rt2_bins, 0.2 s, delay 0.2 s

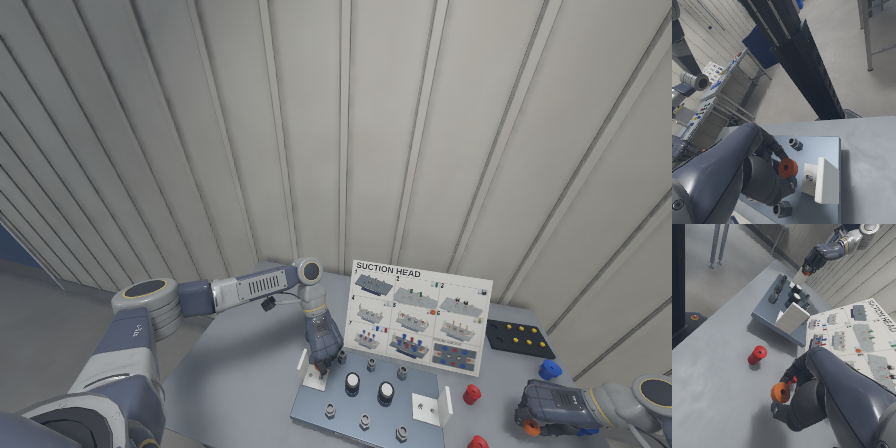R 403 -356 116, 0 0 -100, 16 99 0, 13, tips 15 27 124, 16 67 125, 7 44 64, -10 41 57, -22 41 52. L 391 134 169, 0 0 -100, 79 62 0, 13, tips 15 -28 124, 15 -66 125, 6 -45 63, -10 -43 56, -22 -42 51. Base. Camera 120 21 766, 82 21 -54, 25 -97 0

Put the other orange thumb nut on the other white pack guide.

0 127 139 162 129 128 153 255 128 128 128 128 128 128 128 129 128 127 129 127 128 129 127 128 128 113 128 129 112 255 128 128 128 128 128 128 128 128 128 128 128 128 128 128 128 128 128 128
